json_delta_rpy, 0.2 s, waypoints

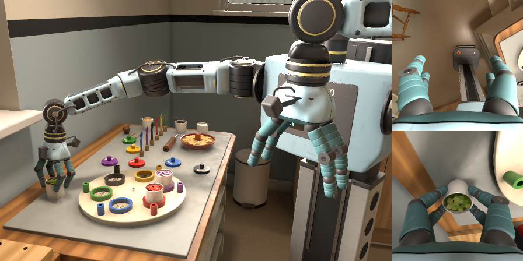R 510 -589 54, 13 4 -99, -31 95 0, 34, tips 19 -24 131, 19 25 131, -19 26 131, -19 -26 131. L 412 139 334, 0 0 -100, 0 -100 0, 112, tips 19 66 131, 19 -66 131, -19 -66 131, -19 66 131. Base. Camera 857 385 561, -65 -68 -33, -73 69 2

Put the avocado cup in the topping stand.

{"right": {"position": {"x": -4.0, "y": -0.2, "z": 12.2}, "rotation": {"roll": 0.1, "pitch": 0.1, "yaw": 1.8}, "grip": 0.16, "thumb": {"thumb_x": -0.1, "thumb_y": 6.5, "thumb_z": -2.0}, "index": {"index_x": 0.0, "index_y": -10.7, "index_z": -2.8}, "middle": {"middle_x": 0.0, "middle_y": -12.2, "middle_z": -3.0}, "ring": {"ring_x": 0.0, "ring_y": 11.6, "ring_z": -2.9}}, "left": {"position": {"x": -0.2, "y": 0.0, "z": 0.1}, "rotation": {"roll": -0.1, "pitch": -0.1, "yaw": 0.0}}, "base": {"forward": -0.2, "left": 0.0, "turn_left": 0.0}}
